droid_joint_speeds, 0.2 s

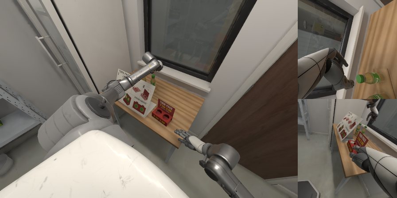R joints 28 31 -65 122 39 -61 23, 392 48 138, -25 12 -96, 45 89 0, 40, tips 30 104 101, 29 155 104, 4 166 110, -19 156 106. L joints 29 48 -11 76 33 -56 -22, 743 599 259, 19 48 -86, -93 36 -1, 31, tips 13 -18 134, 16 -84 135, 7 -47 81, -11 -43 72. Torso joints 901. Base. Head 45 48. Camera 112 58 798, 47 47 -74, 71 -71 0

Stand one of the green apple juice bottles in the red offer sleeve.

[0.00, 0.01, 0.00, 0.00, 0.00, 0.00, 0.00, 0.62, 0.000, 0.000, 0.000, 0.000, 0.000, 0.000, 0.000, 0.000, 0.000, 0.000, 0.000, 0.000, -0.03, 0.00, -0.06, -0.06, -0.03, 0.14, -0.14, 0.70, 0.000, 0.000, 0.000, 0.000, 0.000, 0.000, 0.000, 0.000, 0.000, 0.000, 0.000, 0.000, 0.000, 0.000, 0.000, 0.00, 0.00, 0.00]
